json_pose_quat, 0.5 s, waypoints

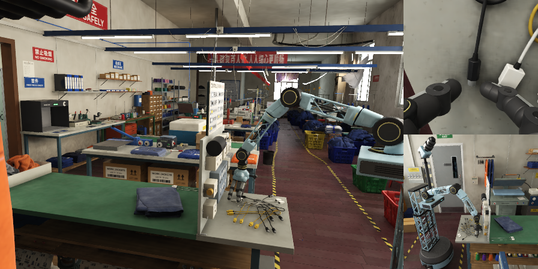R 838 -58 28, 5 -10 -99, -5 99 -10, 22, tips 0 -24 176, 30 124 157, 0 22 178, -30 125 157. Base. Camera 139 1655 702, 50 -85 -15, -86 -51 3
{"arm": {"position": [0.838, -0.058, 0.028], "rotation": [0.025, -0.027, 0.998, -0.049], "gripper": 0.022, "thumb": [0.000, -0.024, 0.176], "index": [0.030, 0.124, 0.157], "middle": [0.000, 0.022, 0.178], "ring": [-0.030, 0.125, 0.157]}, "base": [0.000, 0.000, 0.000]}

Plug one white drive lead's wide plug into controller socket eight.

{"arm": {"position": [0.838, -0.059, 0.022], "ring": [-0.030, 0.124, 0.158]}}
